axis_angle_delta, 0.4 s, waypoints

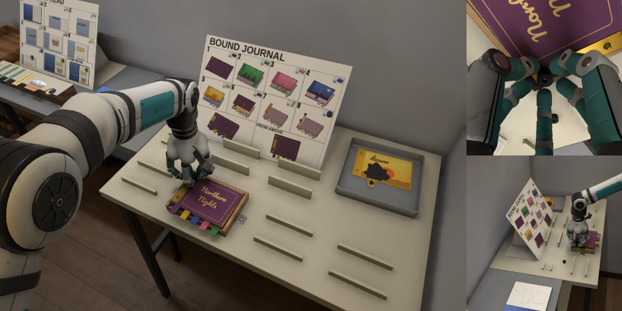R 596 401 53, 0 0 -100, -48 88 0, 27, tips 0 -22 146, 21 -7 146, 13 18 147, -13 17 147, -21 -7 146. Base. Camera 346 -121 703, 41 56 -72, 78 -62 -3

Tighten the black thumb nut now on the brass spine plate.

position: 0.0 0.0 0.0; rotation: 0.00 0.00 1.00 47.9; gripper: 1.8; thumb: 0.0 0.6 0.0; index: -0.5 0.1 0.0; middle: -0.3 -0.5 -0.1; ring: 0.3 -0.5 -0.1; little: 0.6 0.2 0.0
base: 0.0 0.0 0.0
